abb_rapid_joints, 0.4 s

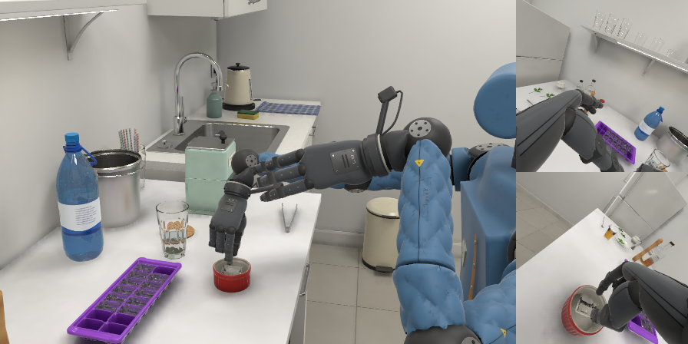R joints 87 7 -56 46 85 -75 -48, 674 -19 77, 5 2 -100, 19 98 3, 14, tips 17 25 123, 25 67 125, 6 44 75, -13 40 67. L joints 91 54 -32 133 58 -100 122, 504 227 384, 61 -62 -49, -73 -69 -3, 96, tips 17 13 122, 29 -106 124, 6 -107 125, -18 -107 121. Torso joints 283. Camera 401 1043 670, 18 -93 -33, -98 -20 1
T_ROB_R: MoveAbsJ [86.8,6.7,-56.4,46.1,85.1,-75.1,-48.3], vmax, fine, tool0;
T_ROB_R: g_MoveTo 13.6;
T_ROB_R: Set_thumb [17.0,25.2,123.5];
T_ROB_R: Set_index [25.3,66.9,124.6];
T_ROB_R: Set_middle [5.6,43.7,74.9];
T_ROB_R: Set_ring [-13.1,40.3,66.8];
T_ROB_L: MoveAbsJ [91.0,54.0,-32.1,133.2,58.1,-100.1,122.1], vmax, fine, tool0;
T_ROB_L: g_MoveTo 96.0;
T_ROB_L: Set_thumb [16.8,12.6,122.0];
T_ROB_L: Set_index [29.1,-105.9,123.5];
T_ROB_L: Set_middle [5.6,-106.9,124.6];
T_ROB_L: Set_ring [-18.0,-107.0,121.0];
Set_torso [283.1];

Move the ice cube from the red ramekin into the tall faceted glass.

T_ROB_R: MoveAbsJ [84.5,7.4,-58.3,46.5,86.3,-72.3,-49.5], vmax, fine, tool0;
T_ROB_R: g_MoveTo 13.5;
T_ROB_R: Set_thumb [17.1,24.9,123.4];
T_ROB_R: Set_index [25.2,67.2,124.6];
T_ROB_R: Set_middle [5.6,44.0,74.6];
T_ROB_R: Set_ring [-13.1,40.3,66.9];
T_ROB_L: MoveAbsJ [91.1,54.0,-32.0,133.2,58.2,-100.1,122.1], vmax, fine, tool0;
